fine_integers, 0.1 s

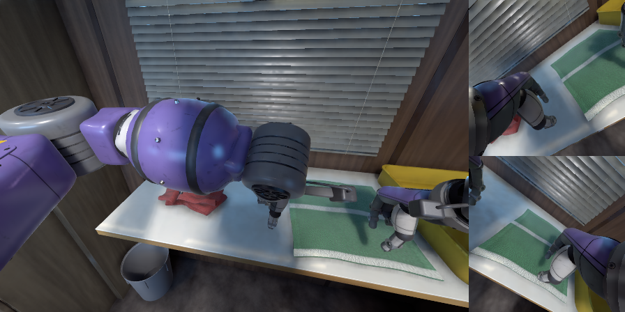R 473 -217 932, 0 0 -100, 100 2 0, 20, tips 15 23 125, 15 71 126, 7 44 74, -10 40 66. L 479 -9 932, 0 0 -100, -100 -1 0, 20, tips 15 -22 124, 15 -71 125, 6 -43 74, -10 -40 66. Base. Head 12 30. Camera 202 18 1230, 85 17 -50, 20 -98 0
47322,-21715,93181,-22016,-22403,63,1953,1486,2262,12477,1519,7052,12589,656,4378,7397,-997,3992,6585,47927,-872,93209,22340,-22070,1,2016,1507,-2199,12393,1495,-7087,12518,626,-4343,7445,-992,-4020,6575,0,0,0,2025,5209

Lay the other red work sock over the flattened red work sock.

47326,-21716,93171,-22011,-22403,62,1963,1500,2245,12477,1510,7067,12587,652,4375,7341,-997,3992,6595,47937,-873,93204,22343,-22069,-5,2033,1516,-2192,12395,1470,-7099,12513,620,-4340,7452,-991,-4020,6585,-29,-3125,14,2026,5206
